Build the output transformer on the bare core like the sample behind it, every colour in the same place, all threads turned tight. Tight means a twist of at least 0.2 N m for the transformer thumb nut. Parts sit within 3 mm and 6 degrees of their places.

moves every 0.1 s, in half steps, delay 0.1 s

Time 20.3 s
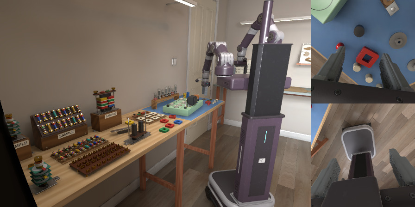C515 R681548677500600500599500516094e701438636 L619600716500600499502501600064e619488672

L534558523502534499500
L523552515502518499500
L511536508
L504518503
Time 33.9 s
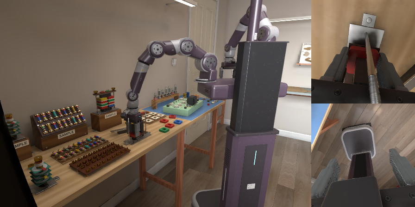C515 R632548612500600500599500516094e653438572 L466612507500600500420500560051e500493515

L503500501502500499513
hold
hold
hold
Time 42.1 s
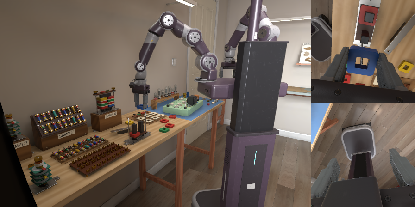C515 R632548612500600500599500516094e653438572 L476575519500600500420500560051e515458525

L498560496
L500560500
L501550502
L503536501
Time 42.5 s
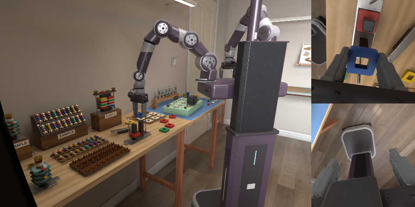C515 R632548612500600500599500516094e653438572 L475589518500600500420500560051e508467523

L503518501
hold
hold
L503504501
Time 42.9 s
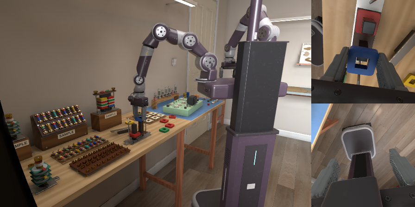C515 R632548612500600500599500516094e653438572 L475592518500600500420500560051e505471523

L502512499500502500500
L502518499
L503522501
L504536500
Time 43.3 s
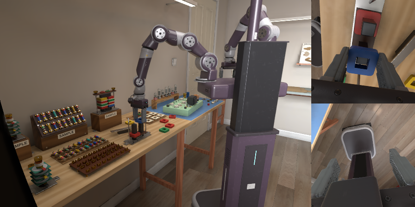C515 R632548612500600500599500516094e653438572 L475596518500600500420500561051e504474522

L504550498
L502556499
L502552499
L502538499
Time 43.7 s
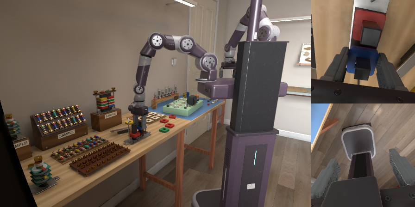C515 R632548612500600500599500516094e653438572 L475606518500600500420500561051e500482522

L504522500
L503508501
hold
L502498499
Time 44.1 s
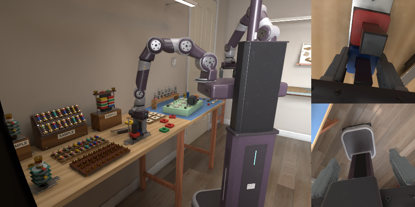C515 R632548612500600500599500516094e653438572 L475612518500600500420500561051e499488522

hold
L502498499500500500513
hold
hold
hold
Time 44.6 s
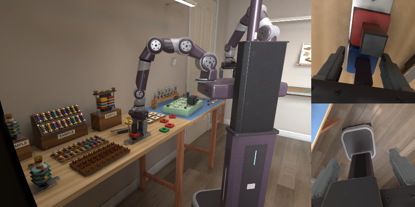C515 R632548612500600500599500516094e653438572 L475612518500600500420500561064e499488522

L502494499
L502482499
L503464501
L503438501
L502416499
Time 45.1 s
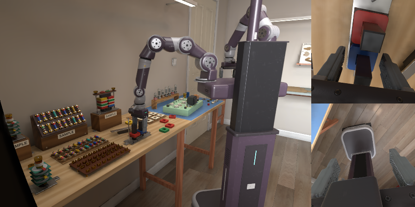C515 R632548612500600500599500516094e653438572 L475608518500600500420500561064e500485522

L503404501
L504400504
L506414526
L509436549
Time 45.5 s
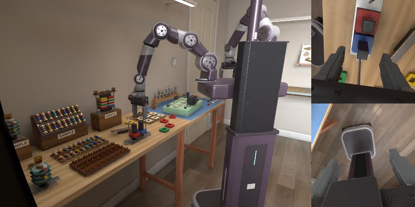C515 R632548612500600500599500516094e653438572 L475588519499600500420500561064e507468523

L511466577
L515492598502498499500
L517510606
L516520604
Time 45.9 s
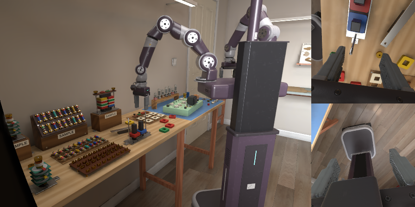C515 R632548612500600500599500516094e653438572 L477580531499600499420500560064e512461534

L516534599
L517546597502500499500
L514556591
L514562587
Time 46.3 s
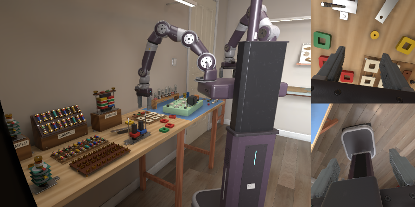C515 R632548612500600500599500516094e653438572 L481587556500600499420500560064e510467549

L514566582
L512568579
L511568562
L509566545
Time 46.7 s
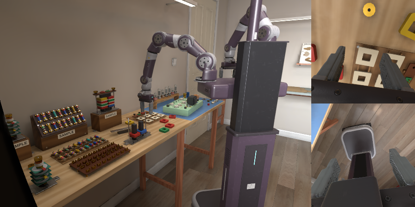C515 R632548612500600500599500516094e653438572 L483602574501600499420501560064e508480563

L505550529
L503532514
L503516505
hold
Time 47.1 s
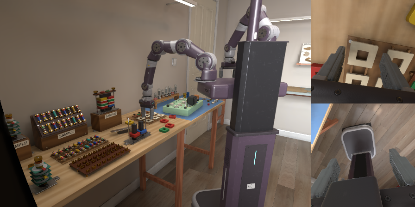C515 R632548612500600500599500516094e653438572 L484613581501600500420501560064e506490569

hold
hold
L502500499
L503504496500504500500
L503508496500506500500
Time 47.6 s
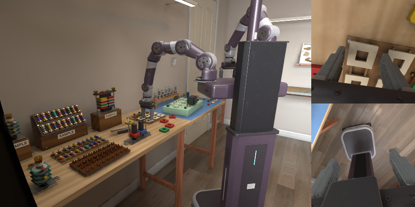C515 R632548612500600500599500516094e653438572 L484614582500600500420500560064e506491569

L500508496
L501508497
L502508499501500502500
L502508499
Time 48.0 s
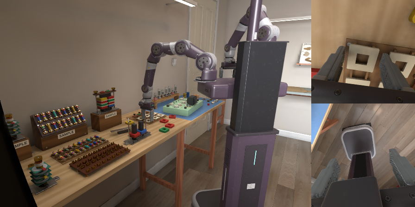C515 R632548612500600500599500516094e653438572 L484617581500600500421500562064e506493569

L504506498
L504504498
hold
hold
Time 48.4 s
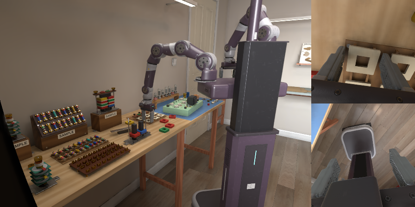C515 R632548612500600500599500516094e653438572 L484619581500600500421500562064e506495569

L501498497500500500479
hold
hold
hold
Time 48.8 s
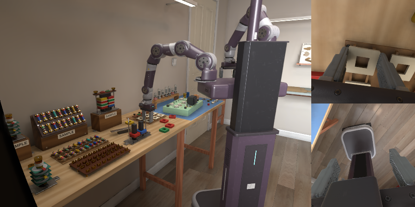C515 R632548612500600500599500516094e653438572 L484619581500600500421500562053e505495569

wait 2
L504482498
L503462496
L501440484
L499426467
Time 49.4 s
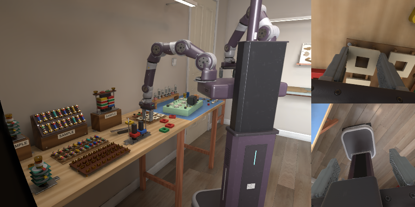C515 R632548613500600500599500516094e653438572 L484615581500600500421499562053e506491569

L494422443
L489426425
L490428418499498498500
L489430416
